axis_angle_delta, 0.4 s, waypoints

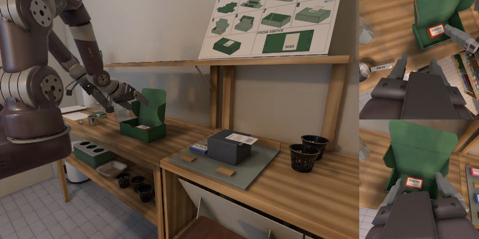R 481 -15 957, 79 9 -60, 29 -92 25, 86. L 414 143 957, 48 -28 -83, -51 -86 0, 60. Base. Camera -69 -756 1134, 72 64 -27, 66 -75 -3

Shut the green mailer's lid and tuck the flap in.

right position: -0.1 -1.4 4.0; rotation: -0.55 -0.38 0.75 38.4
left position: 2.4 -0.5 -1.5; rotation: 0.12 0.04 -0.99 19.2
base: 0.0 0.0 0.0
